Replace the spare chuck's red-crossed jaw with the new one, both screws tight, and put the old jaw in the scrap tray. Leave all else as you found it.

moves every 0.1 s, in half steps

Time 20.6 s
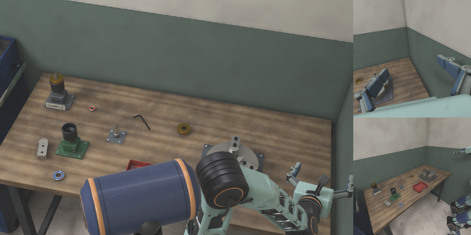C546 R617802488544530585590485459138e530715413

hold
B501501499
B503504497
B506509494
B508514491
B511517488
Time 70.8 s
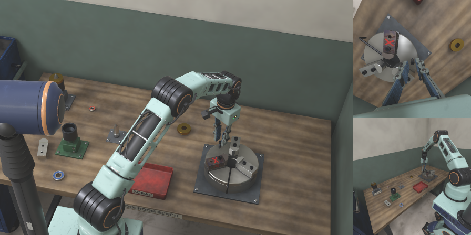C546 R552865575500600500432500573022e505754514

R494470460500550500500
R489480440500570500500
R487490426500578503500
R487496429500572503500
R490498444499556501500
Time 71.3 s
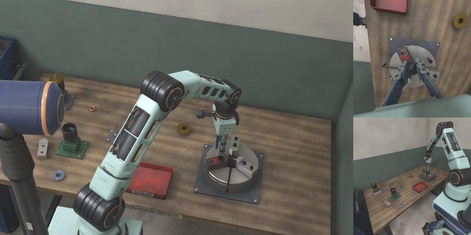C546 R550862560500600501482499598022e498742507

R493500466497536500500
R497500484
R500500497500504500500
hold
hold
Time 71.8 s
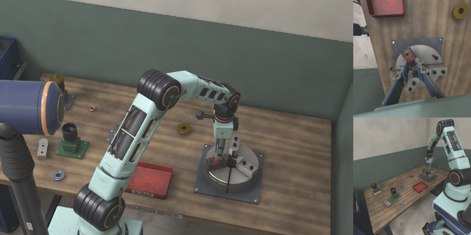C546 R549861555500600500499500600022e496740506

R500514500500498500496
R500526500
R500526500499500501500
R500516500
R500508500
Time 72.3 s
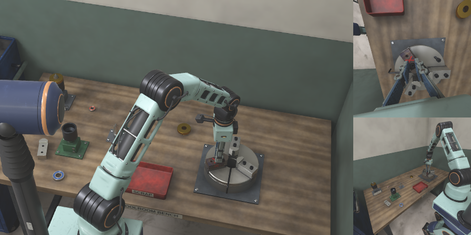C546 R549866555499600500499500600018e498743508

hold
hold
R500500500500500500491
hold
hold
hold
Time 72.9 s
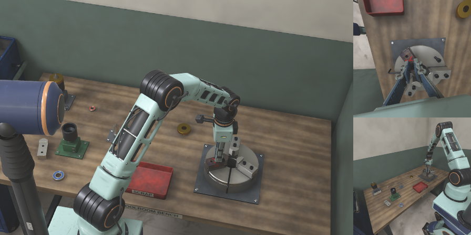C546 R549866555499600500499500600012e498743508

hold
R500500500500500500496
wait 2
R500500497501456499500
R500500494501412499500
R502500493500396500500
R503500494497406500500
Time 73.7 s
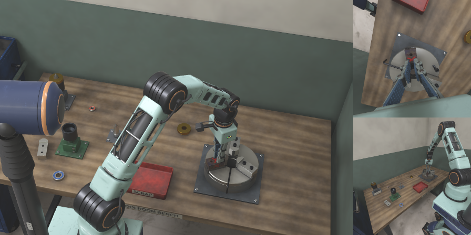C546 R549866554500600500449500586012e501742504

R503496497500442500500
R501488499500476500500
R500468500
R500452500
R500464500
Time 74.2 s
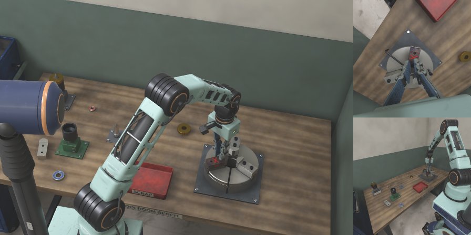C546 R549860554500600500428500569012e501739501

hold
hold
hold
R492500518
R484500539
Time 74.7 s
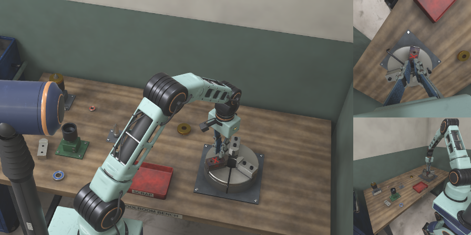C546 R549859555500600500428500570012e500739501

R477508555
R477520558
R484536542
R493546519
R500538503
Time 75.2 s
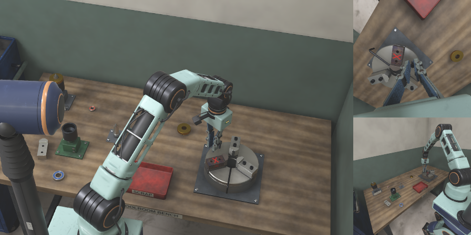C546 R544866567500600499428501570012e500746509

R500520500
R500506500
hold
hold
R500500500500500500510
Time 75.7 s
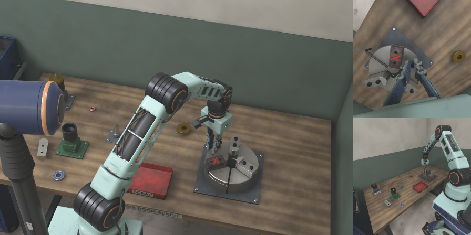C546 R544868567500600500428500570012e501747510

hold
hold
hold
R499498499
R499486499
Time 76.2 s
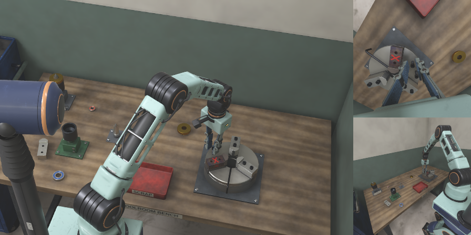C546 R544868567500600500428500570022e501747510

R501472499500502497530
R503466494505510488500
R502468487510518478500
R504478478513524470500
R506490473516528464500
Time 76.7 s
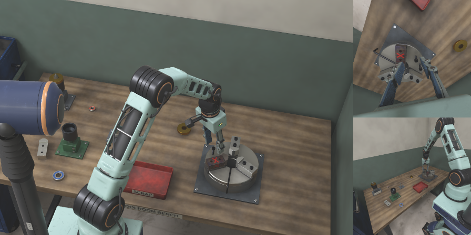C546 R545861563519598507440506580052e491737506

R507496472517530463500
R504496472520528463500
R506496473523526466500
R504496475521524470500
R505498479518520475500
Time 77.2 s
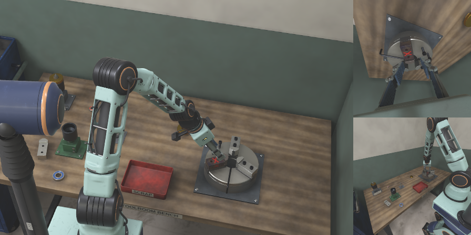C546 R547860556547586516461504592052e467733510

R504498483515516478500
R503496489509510483500
hold
hold
R501502499500500500500
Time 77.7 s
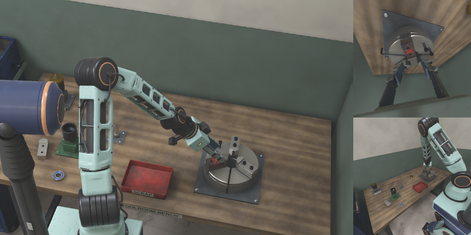C546 R547859554558579519468500595052e453738517

hold
hold
R501516501
R501540501
R503552500
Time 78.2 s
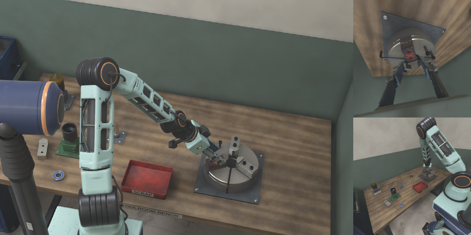C546 R548865554558579519468500595052e454741520

R501552499
R500536500
R499516501
R500502500
R500500497500500500460
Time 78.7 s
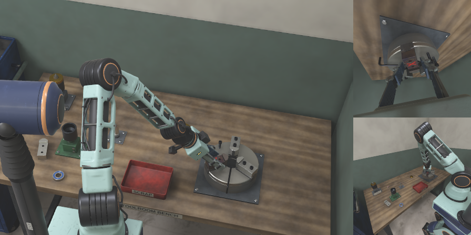C546 R548871554558579519468500595052e455746526

R500500500500500500460
R500500500500500500460
R500500500500500500460
hold
hold
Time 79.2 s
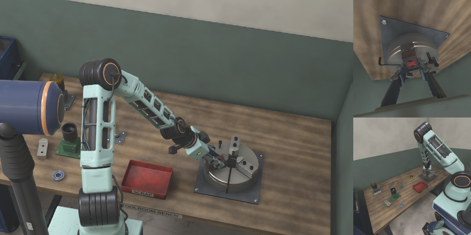C546 R548871554558579519468500595034e455746526

R500482500
R494462500500500503500
R476440497497500511500
R451428493493502519500
R420442489493502525500e522422399
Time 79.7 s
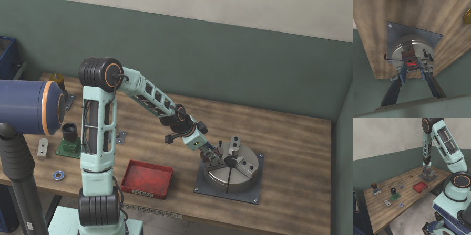C546 R540859553550585516469500595034e457734513

R394466488494502527500e514440412
R385496486500502518500e483466442
R377516487506500513500e456484469
R375530487510500508500e437496487
R380536487510502505500e421508499
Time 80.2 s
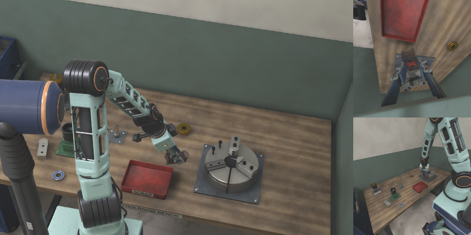C546 R508861549538591519471492595034e450725499

R396538486506502497500e397526512
R410534487503502489500e373542512
R417536489500504482500
R428544489496506474500
R444548491494506470500
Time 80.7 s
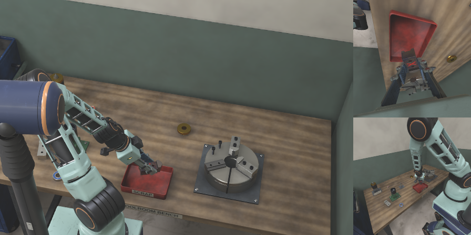C546 R486873545553583517474497596034e413740501

R465544494496504477500
R487528498498502491500
R499514499499500499500
hold
hold
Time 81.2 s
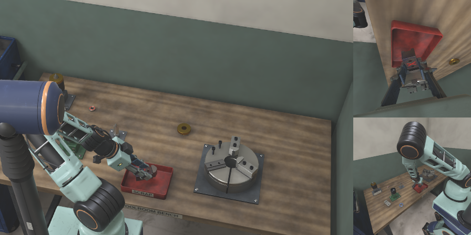C546 R483878545560579516475500597034e398754502

hold
R503512503
R504530507
R503546506
R500552503
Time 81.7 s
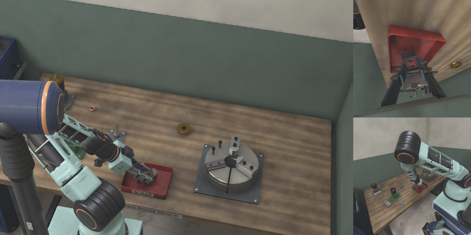C546 R484884546560579515475500597034e397759506

R500540500
R500522500
R497508500
hold
hold
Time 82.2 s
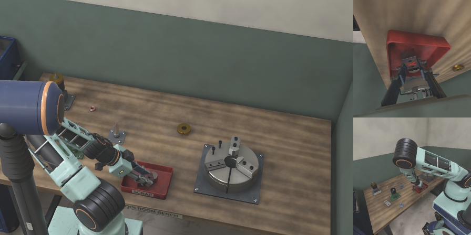C546 R484889546560578516475500597034e395765509

R499510499500500503518
hold
hold
hold
hold
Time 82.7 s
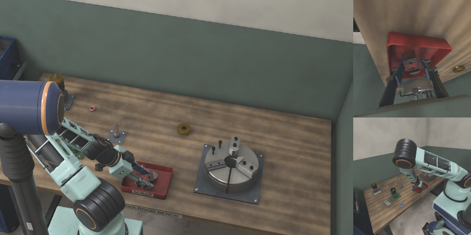C546 R484890546560579516475500597052e396765510

hold
R497490500
R497474500
R493448501
R489420502500496500500
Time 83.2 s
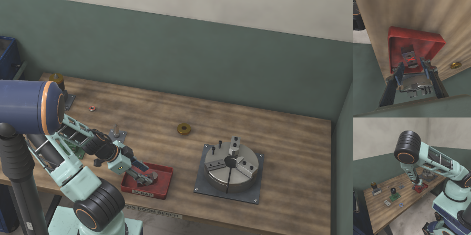C546 R483882546559579516474500597052e397759506

R474414510501490504510
R455424525501480510500
R434440543502470514500
R416460557506462519500
R403470563510456523500
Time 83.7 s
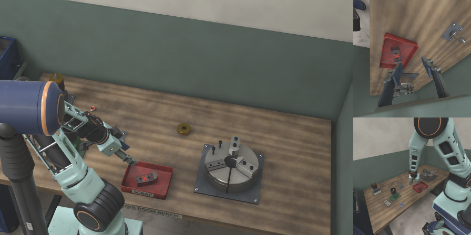C546 R466866556542585532451492587062e407737490

R401472560511454525500
R395470557514452528500
R391468553518452529500
R391468547521452529500e581466497
R386468541521452529500e566478505
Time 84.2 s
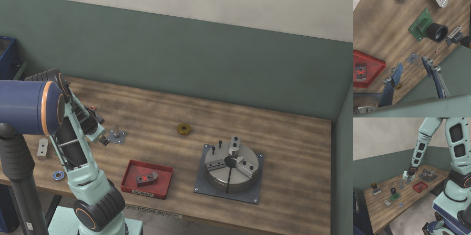C546 R437858570501584554424465555062e428724486

R385476534516456521500e540490512
R382482528512458511500e514500512
R380490522507460502500e491508511
R379496515504462496500
R388508510505464493500
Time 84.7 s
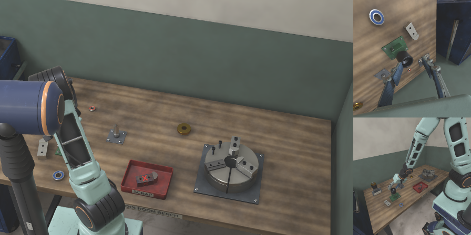C546 R405854576476579556411459521062e430725488

R396526505503466492500
R412548501508470485500
R435568500517476474500e373564491
R449578497522482464500e339590462
R466580501526492457500e324616427
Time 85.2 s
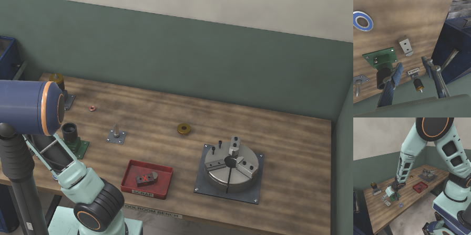C546 R386871576482578560402480496062e404739488

R479574500529498458500e334638402
R489554499523500469500e385618418
R499534501514500485500
R504518502506502495500
R503506500
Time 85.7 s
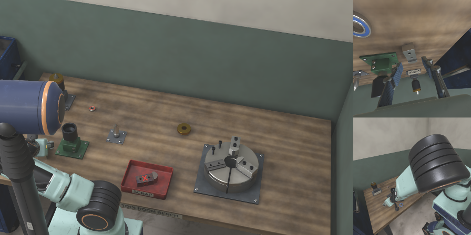C546 R384882576496571570400500494062e378763473

hold
hold
R502504514
R500508524500502500500
R500524521
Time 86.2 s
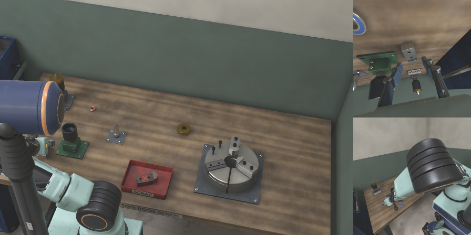C546 R384883579497571571400500495062e378764474

R501536510
R500538503
R500532500
R500518500
hold
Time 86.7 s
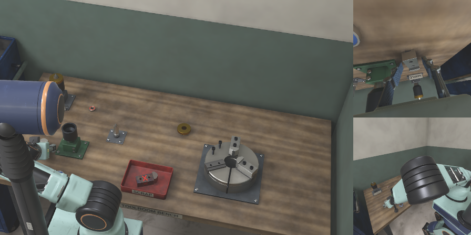C546 R384891580497571571400500495062e375772477

hold
R499500499500500500460
R500500500500500500460
R500500500500500500460
R500500500500500500460
R500500500500500500465
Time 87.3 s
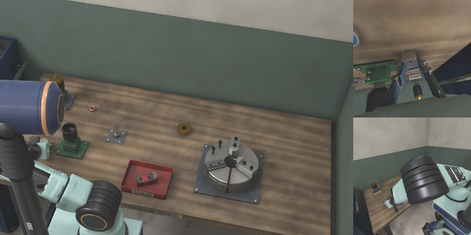C546 R384891580497571571400500495034e375772477

hold
hold
hold
R500484500
R503462500500500503500
R507426502500502508500
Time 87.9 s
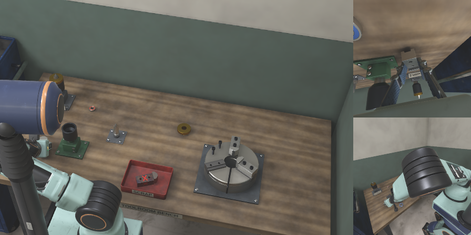C546 R384885580496571570400499495034e377768477

R517400501498506513500
R527388503495508518500
R539388505496512522500
R554400506498516521500
R566418505498518515500
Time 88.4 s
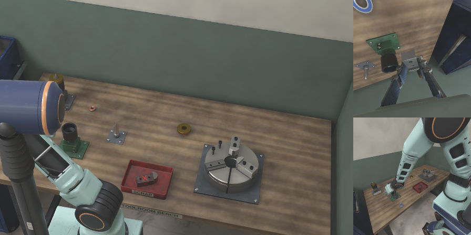C546 R394858581491572568402482506034e399739479

R585448507498520507500
R606474507500524503500e532478503
R613492503501524501500e518492511
R619496500500524500500e516494515
R619498498500524497500e519496518
